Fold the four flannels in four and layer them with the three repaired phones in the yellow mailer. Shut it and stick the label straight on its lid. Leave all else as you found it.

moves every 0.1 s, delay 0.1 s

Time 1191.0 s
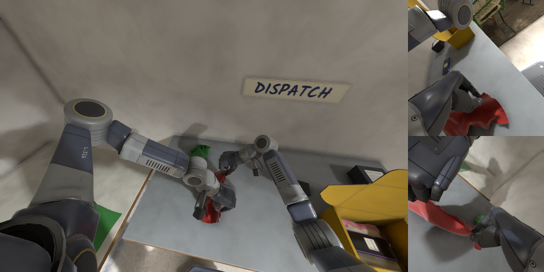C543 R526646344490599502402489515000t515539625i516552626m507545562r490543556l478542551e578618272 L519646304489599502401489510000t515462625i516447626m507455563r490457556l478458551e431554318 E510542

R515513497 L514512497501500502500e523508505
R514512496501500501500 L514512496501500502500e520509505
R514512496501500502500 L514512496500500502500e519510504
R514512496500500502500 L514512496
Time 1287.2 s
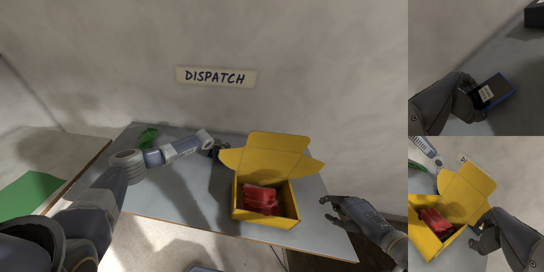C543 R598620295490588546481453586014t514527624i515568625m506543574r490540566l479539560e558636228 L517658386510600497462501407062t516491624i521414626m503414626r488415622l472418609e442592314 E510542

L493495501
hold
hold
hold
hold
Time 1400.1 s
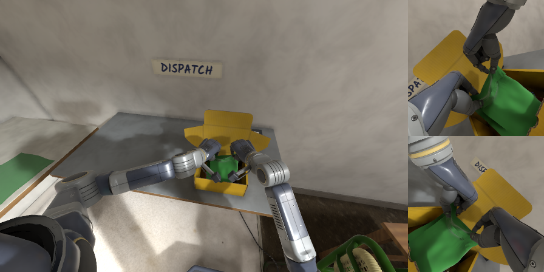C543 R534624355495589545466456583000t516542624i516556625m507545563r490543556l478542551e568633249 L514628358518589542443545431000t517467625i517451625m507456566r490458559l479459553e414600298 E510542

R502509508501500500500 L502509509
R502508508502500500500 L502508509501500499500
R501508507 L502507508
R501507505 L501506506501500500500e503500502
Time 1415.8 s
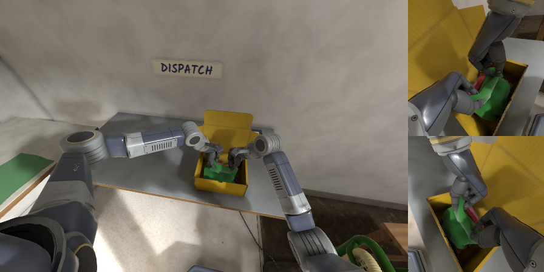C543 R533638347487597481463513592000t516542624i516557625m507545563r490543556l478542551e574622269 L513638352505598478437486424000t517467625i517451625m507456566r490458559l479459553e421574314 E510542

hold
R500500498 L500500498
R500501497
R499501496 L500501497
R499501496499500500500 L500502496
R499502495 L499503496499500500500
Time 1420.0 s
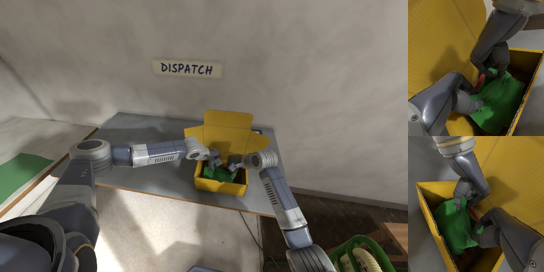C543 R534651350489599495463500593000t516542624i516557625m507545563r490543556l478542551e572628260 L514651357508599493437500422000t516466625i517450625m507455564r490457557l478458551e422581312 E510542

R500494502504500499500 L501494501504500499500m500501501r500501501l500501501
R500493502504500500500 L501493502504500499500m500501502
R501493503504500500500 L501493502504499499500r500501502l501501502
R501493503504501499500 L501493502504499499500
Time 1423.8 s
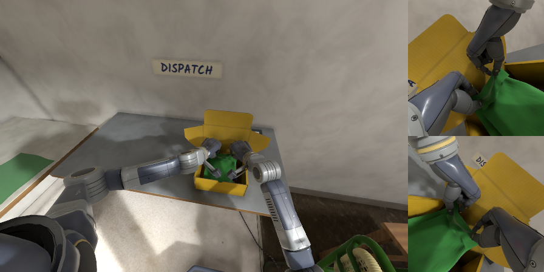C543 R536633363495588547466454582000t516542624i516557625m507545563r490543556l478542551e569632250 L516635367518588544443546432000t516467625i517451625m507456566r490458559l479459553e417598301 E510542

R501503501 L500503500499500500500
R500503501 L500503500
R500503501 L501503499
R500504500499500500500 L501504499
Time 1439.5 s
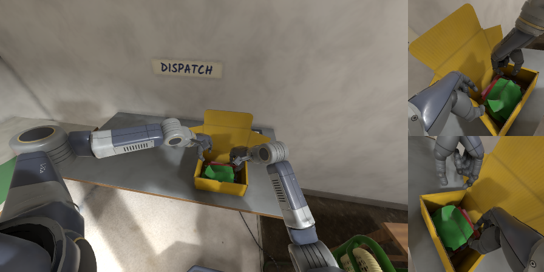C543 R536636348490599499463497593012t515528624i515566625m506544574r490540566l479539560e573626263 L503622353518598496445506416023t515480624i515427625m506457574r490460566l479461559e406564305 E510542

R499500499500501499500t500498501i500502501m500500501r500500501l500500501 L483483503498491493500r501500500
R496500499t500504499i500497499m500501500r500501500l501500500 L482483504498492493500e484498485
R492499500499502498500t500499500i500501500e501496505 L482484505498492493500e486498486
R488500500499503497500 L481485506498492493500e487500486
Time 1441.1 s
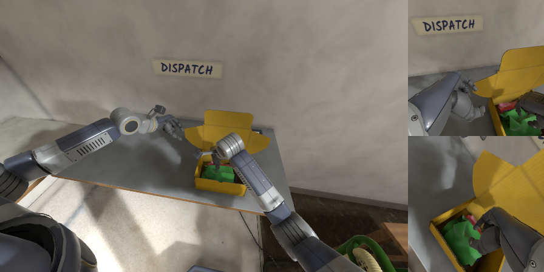C543 R514637350506599491479510597010t515529624i515565625m507544574r490541566l479539559e564618277 L475604368558581504498506400024t515481624i515426625m506457574r491460566l479461560e388571284 E510542

R483499500498504496500 L494500516498492494500
R484500500498504496500 L495500516498492494500e504504505
R485500500498503497500 L496499515499493494500e504503505
R486500500499503497500 L497499513499494495500
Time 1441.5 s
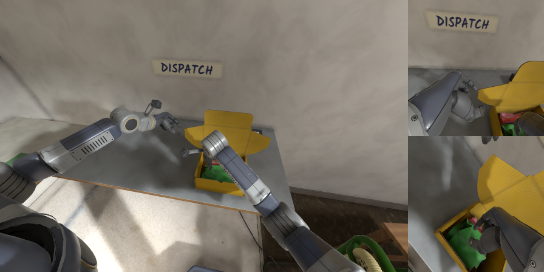C543 R506637350513598486486515598010t515529624i515565625m507544574r490541566l479539559e556613283 L472604376566574510512502401024t515481624i515426625m506457574r491460566l479461560e390574285 E510542

R489500500499502498500 L498500510499496497500
R492499499499502498500 L499499507499497498500
R496499499 L500499504500498498500
L501499500500499499500
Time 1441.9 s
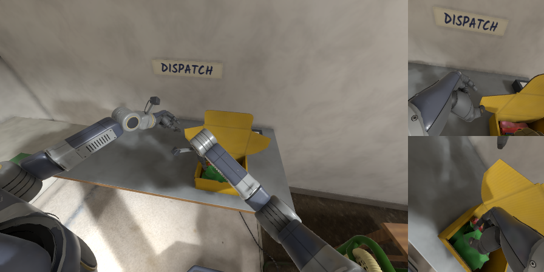C543 R502638350515598484490517598010t515529624i515565625m507544574r490541566l479539559e553611285 L471604381569571512517500402024t515481624i515426625m506457574r491460566l479461560e391575287 E510542

hold
hold
hold
hold
hold
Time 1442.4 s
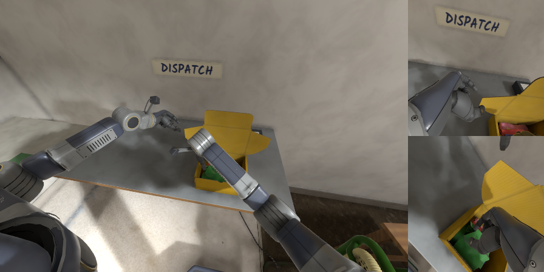C543 R501637350516597484490517598010t515529624i515565625m507544574r490541566l479539559e552611285 L471604381570570513518500402024t515481624i515426625m506457574r491460566l479461560e391576287 E510542

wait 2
R501500499
R501502499500501501500
R501503499500502501500
R501503499500503501500
R501504498500504501500
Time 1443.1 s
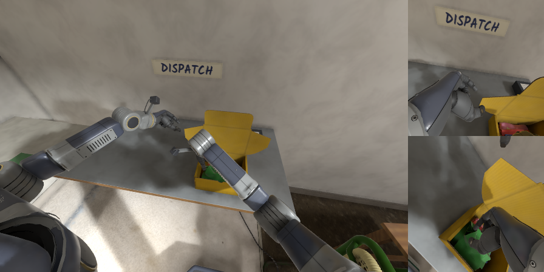C543 R501639350514598484492518598010t515529624i515565625m507544574r490541566l479539559e552611285 L471604381570571513518500402024t515481624i515426625m506457574r491460566l479461560e391576287 E510542

R501505498500504502500
R501505498501504502500
R502506499501504501500
R502506499500504501500
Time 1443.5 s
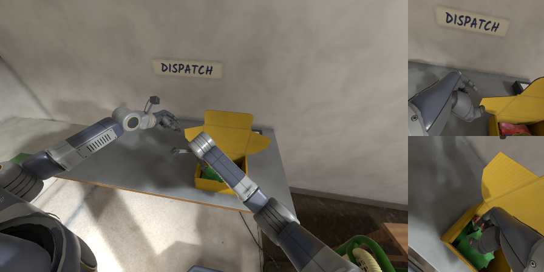C543 R501642350511598483499517599010t515529624i515565625m507544574r490541566l479539559e552613283 L471604381570571513518500402024t515481624i515426625m506457574r491460566l479461560e391576287 E510542

R502505499500504502500
R502505499500504502500 L501499499
R502506498500504502500
R501506498500504502500
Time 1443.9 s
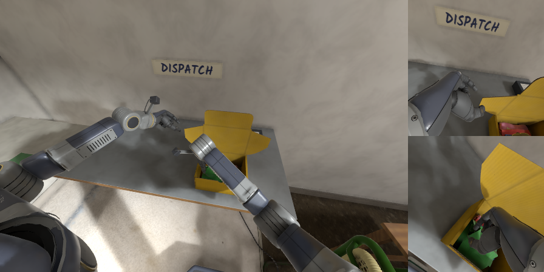C543 R502644350508598483504517598010t515529624i515565625m507544574r490541566l479539559e552614283 L471604381570570513518500402024t515481624i515426625m506457574r491460566l479461560e391576287 E510542

R501505499500503501500
R501505499500502500500
R501506499
R501506499
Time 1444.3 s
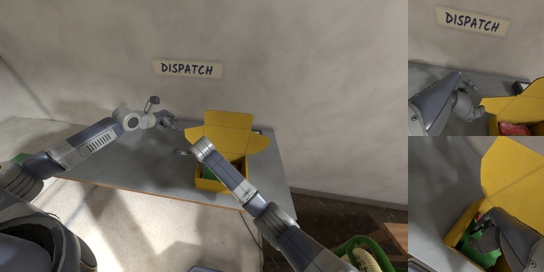C543 R502647350506598482508518598010t515529624i515565625m507544574r490541566l479539559e552615281 L471604381570570513518500402024t515481624i515426625m506457574r491460566l479461560e391576287 E510542

R501506498
R502506498
R502505499
R502504499
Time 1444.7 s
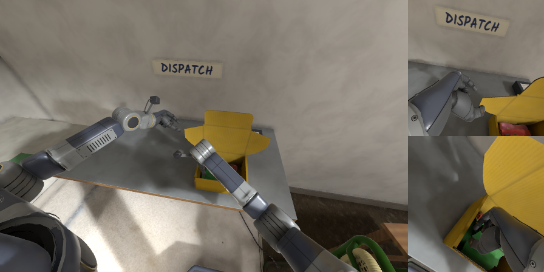C543 R502650350506598482508518598010t515529624i515565625m507544574r490541566l479539559e552616280 L471604381570571513518500402024t515481624i515426625m506457574r491460566l479461560e391576287 E510542

R502503499
R503503498
R504502498
R504501498
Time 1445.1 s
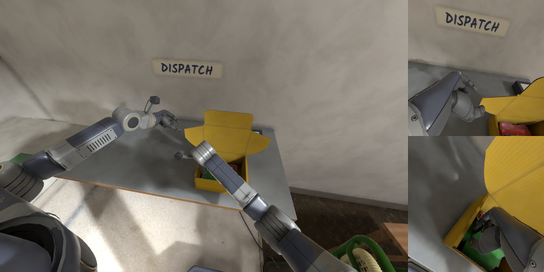C543 R503651350506598482508518598010t515529624i515565625m507544574r490541566l479539559e553616280 L471604381570570513518500402024t515481624i515426625m506457574r491460566l479461560e391576287 E510542

R504500498
R504500499
R503500499
hold
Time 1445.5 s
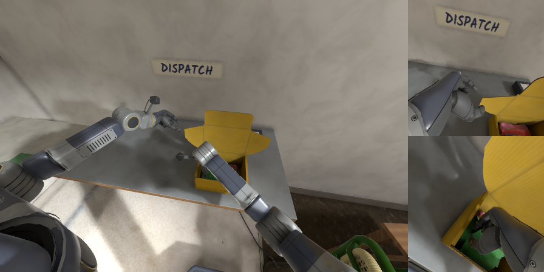C543 R504652350506598482508518598010t515529624i515565625m507544574r490541566l479539559e554617279 L471604381570570513518500402024t515481624i515426625m506457574r491460566l479461560e391576287 E510542

hold
Rt500503500i500497500
Ri500496500
Rt500504500
Ri500496500
Rt500503500i501496500
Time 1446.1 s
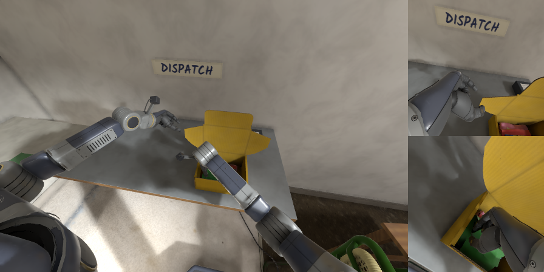C543 R504652350506598482508518598006t515532624i516561625m507544574r490541566l479539559e554617279 L471604381570570513518500402024t515481624i515426625m506457574r491460566l479461560e391576287 E510542

Ri501496500
Rt500503500i501495500
Rt500503500i500496500
Ri500496500
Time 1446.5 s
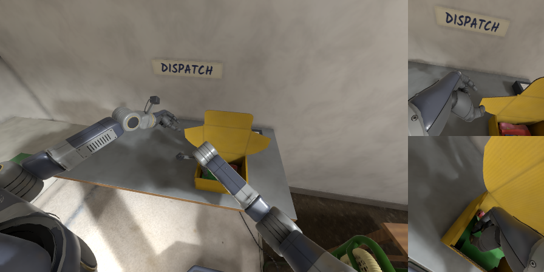C543 R504652350506598482508518598000t515535624i516556626m506544574r490541566l479539559e554617279 L471604381570570513518500402024t515481624i515426625m506457574r491460566l479461560e391576287 E510542

Rt499503501i500495500
Rt500503501
Rt500504500i501495499
Rt500507499i501494498
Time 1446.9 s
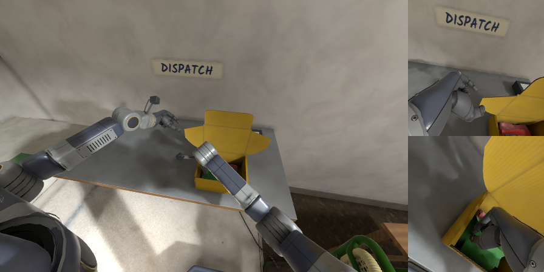C543 R504652350506598482508518598000t515537625i516553626m506544574r490541566l479539559e554617279 L471604381570570513518500402024t515481624i515426625m506457574r491460566l479461560e391576287 E510542

Rt500508499
Rt500505499i501495499
Rt501509497i502490497m500500499r500500499l500500499
Rt501513495i502485495m500500497r500500497l500500497
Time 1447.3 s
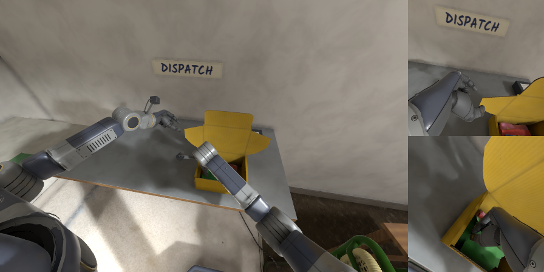C543 R504652350506598482508518598000t515538626i516554626m506544574r490541566l479539559e554617279 L471604381570570513518500402024t515481624i515426625m506457574r491460566l479461560e391576287 E510542

hold
Rm500500497r500500497
Rm500500497r500500497l501501498
Rm500500497l501501498
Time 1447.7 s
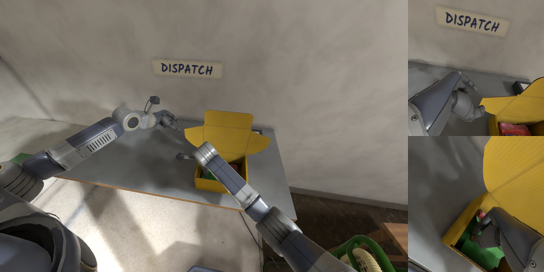C543 R504652350506598482508518598000t515537625i516552626m507544570r490540562l479539556e554617279 L471604381570570513518500402024t515481624i515426625m506457574r491460566l479461560e391576287 E510542

Rm500500497r500500497l501501498
Rm500500497l500500498
Rm500500497r500501497l500500498
Rm500500497l500500498
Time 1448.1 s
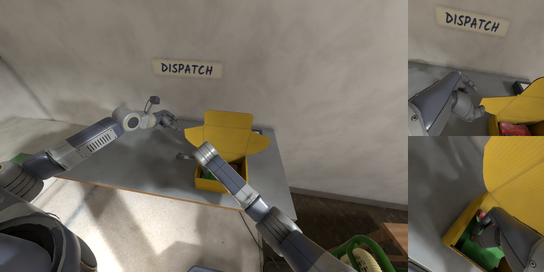C543 R504652350506598482508518598000t515537625i516552626m507544567r490540559l479540554e554617279 L471604381570570513518500402024t515481624i515426625m506457574r491460566l479461560e391576287 E510542

Rm500500497r500501498
Rm500501498r500501498l500501499
Rm500501498l500501499
Rr499501499
R501499498r499501499l500501499
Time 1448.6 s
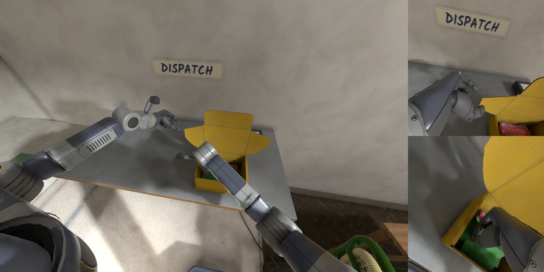C543 R504652350506598482508518598000t515537625i516552626m507545563r490542556l478541551e554617279 L471604381570570513518500402024t515481624i515426625m506457574r491460566l479461560e391576287 E510542

R501499498499500501500
R501499498
R501498498499501500500r500501500
R500498498498501500500
R500498498498501501500
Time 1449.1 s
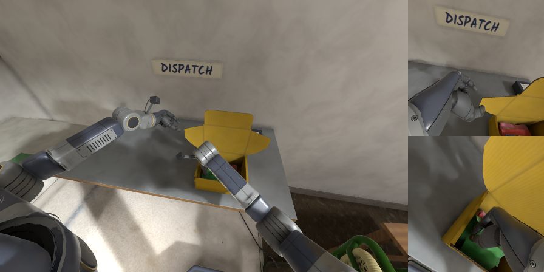C543 R504652349505598481508519598000t515537625i516552626m507545562r490543556l478542551e554617279 L471604381570571513518500402024t515481624i515426625m506457574r491460566l479461560e391576287 E510542

R501498498498501501500
R501498497498501501500
R500498497498500500500
R500498498498500500500
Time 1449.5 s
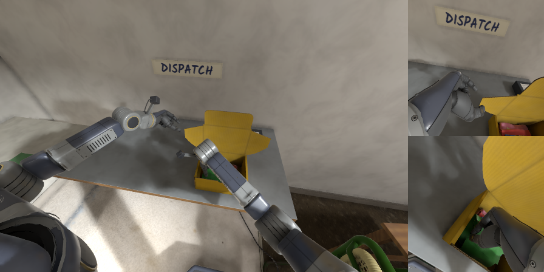C543 R504651348504597477509523597000t515537625i516552626m507545562r490543556l478542551e553616280 L471604381570571513518500402024t515481624i515426625m506457574r491460566l479461560e391576287 E510542

R501499498497501501500
R501499497497501501500
R500499497498501501500
R500499497498501501500
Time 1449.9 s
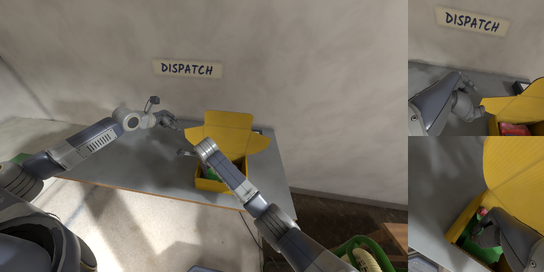C543 R504651348503596473510526596000t515537625i516552626m507545562r490543556l478542551e552615281 L471604381570570513518500402024t515481624i515426625m506457574r491460566l479461560e391576287 E510542

R501499497498501500500
R501499498498501500500
R500500498497501501500
R500500497497501501500
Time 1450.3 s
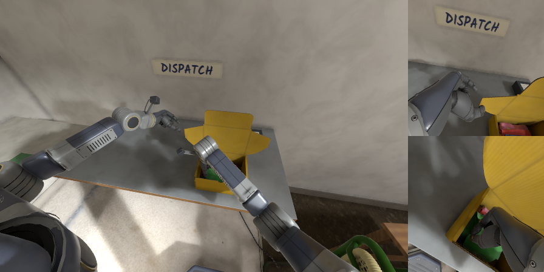C543 R504651347502595470511530595000t515537625i516552626m507545562r490543556l478542551e552615281 L471604381570570513518500402024t515481624i515426625m506457574r491460566l479461560e391576287 E510542

R500499497498501501500
R500499497498501501500
R501500497497501501500
R501500497
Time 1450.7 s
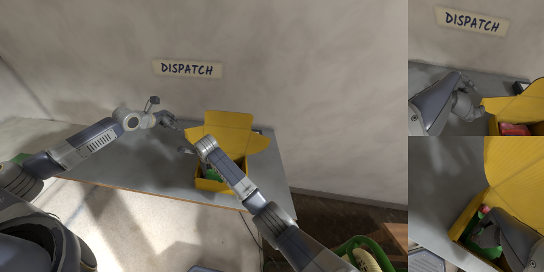C543 R503651346500594466512534593000t515537625i516552626m507545562r490543556l478542551e551614282 L471604381570571513518500402024t515481624i515426625m506457574r491460566l479461560e391576287 E510542

R500500497498501500500
R500500497497501501500
R501500498497501501500
R501500498498501501500
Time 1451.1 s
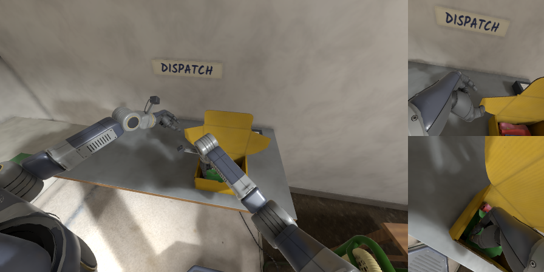C543 R503651345499593462513538592000t515537625i516552626m507545562r490543556l478542551e551614282 L471604381570570513518500402024t515481624i515426625m506457574r491460566l479461560e391576287 E510542

R501500498498501501500
R501500498498501501500
R500500498498501501500
R500501498498502500500
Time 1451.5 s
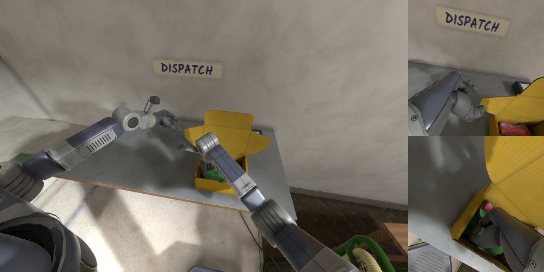C543 R503651345497591459514541590000t515537625i516552626m507545562r490543556l478542551e550613283 L471604381570571513518500402024t515481624i515426625m506457574r491460566l479461560e391576287 E510542

R501501498498502500500
R501501498499501501500
R501501499499501501500
R501502499499501501500
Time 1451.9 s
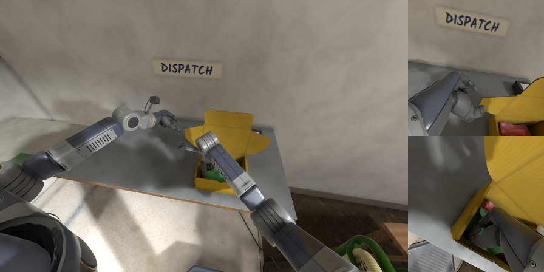C543 R503652344495590457516544589000t515537625i516552626m507545562r490543556l478542551e550613283 L471604381570570513518500402024t515481624i515426625m506457574r491460566l479461560e391576287 E510542

R501502498499501501500
R501502498499501501500
R501501499499501500500
R501501499499501500500
